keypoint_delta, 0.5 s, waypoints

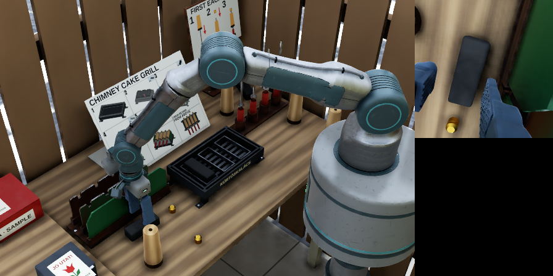R -216 1252 1144, 0 100 1, -67 -1 74, 56. Base. Camera 1325, 0 65 76, 100 0 0

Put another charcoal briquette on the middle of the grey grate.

R503546498499499497499500497
